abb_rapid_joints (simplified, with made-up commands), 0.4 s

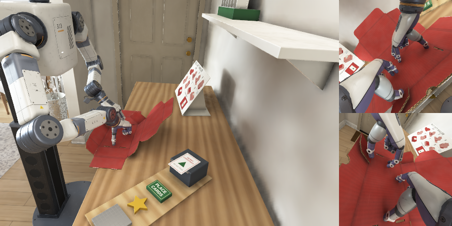R joints 27 37 -78 108 26 -41 12, 348 -17 835, 2 2 -100, 45 89 3, 96, tips 15 -12 122, 24 106 124, 7 106 125, -10 40 66, -22 39 60. L joints 3 41 -73 124 -25 -68 73, 290 88 855, 8 -2 -100, -97 21 -9, 49, tips 15 -15 124, 24 -79 125, 6 -79 125, -10 -40 66, -21 -39 60. Torso joints 857. Camera 574 -954 1485, 2 89 -46, 100 1 6
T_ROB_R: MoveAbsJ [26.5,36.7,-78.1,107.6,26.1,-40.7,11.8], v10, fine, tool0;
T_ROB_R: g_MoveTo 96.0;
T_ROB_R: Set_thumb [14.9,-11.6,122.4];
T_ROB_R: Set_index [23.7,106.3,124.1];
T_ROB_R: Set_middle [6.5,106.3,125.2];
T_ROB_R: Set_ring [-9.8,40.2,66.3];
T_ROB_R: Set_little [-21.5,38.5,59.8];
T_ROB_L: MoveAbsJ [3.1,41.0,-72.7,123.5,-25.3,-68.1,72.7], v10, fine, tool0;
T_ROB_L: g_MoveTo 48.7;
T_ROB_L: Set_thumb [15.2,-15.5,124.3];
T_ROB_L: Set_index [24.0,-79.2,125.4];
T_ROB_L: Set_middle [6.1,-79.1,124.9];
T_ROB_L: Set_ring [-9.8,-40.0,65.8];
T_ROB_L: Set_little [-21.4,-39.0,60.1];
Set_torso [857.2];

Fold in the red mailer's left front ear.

T_ROB_R: MoveAbsJ [26.9,36.3,-79.0,106.3,27.3,-41.3,11.0], v30, fine, tool0;
T_ROB_R: g_MoveTo 88.2;
T_ROB_R: Set_thumb [12.7,-7.0,123.2];
T_ROB_R: Set_index [23.7,106.4,124.3];
T_ROB_R: Set_middle [9.2,94.3,127.3];
T_ROB_R: Set_ring [-9.8,40.2,66.1];
T_ROB_R: Set_little [-21.3,38.5,59.8];
T_ROB_L: MoveAbsJ [6.2,41.9,-71.2,129.1,-20.3,-72.8,69.4], v80, fine, tool0;
T_ROB_L: g_MoveTo 89.5;
T_ROB_L: Set_thumb [15.7,13.0,122.2];
T_ROB_L: Set_index [24.0,-98.4,125.4];
T_ROB_L: Set_middle [6.1,-100.0,124.9];
T_ROB_L: Set_ring [-9.9,-40.0,65.6];
T_ROB_L: Set_little [-21.1,-39.1,59.3];
Set_torso [855.1];
